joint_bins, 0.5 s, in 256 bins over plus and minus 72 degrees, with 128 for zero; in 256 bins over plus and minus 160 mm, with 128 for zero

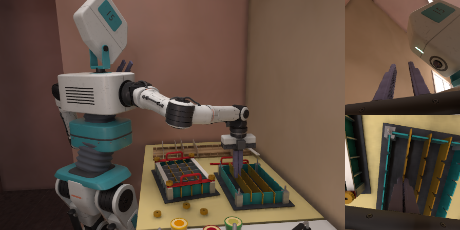R joints 98 126 -106 106 -97 82 -52, 163 -619 874, 0 0 -100, 55 -83 0, 2. L joints 14 11 -31 139 -49 32 -52, 233 -26 1330, -14 -65 74, -92 36 14, 30. Torso joints 381. Base. Camera -838 -883 1347, 85 48 -21, 48 -87 -3

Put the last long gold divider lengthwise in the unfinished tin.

131 128 123 127 126 126 128 0 128 128 128 128 128 128 128 60 129 128 128 128
